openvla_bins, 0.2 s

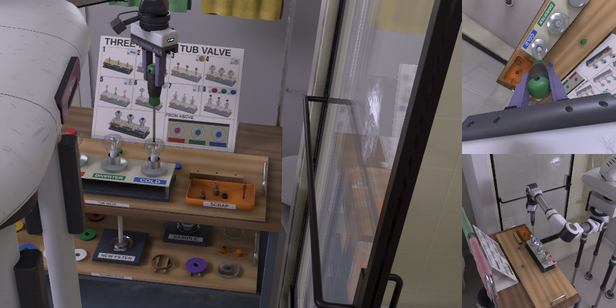R -176 -174 1304, -7 85 51, -71 -41 58, 31. Base. Camera 1700, 7 -85 -52

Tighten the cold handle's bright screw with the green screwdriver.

128 123 124 130 102 113 49 128 128 128
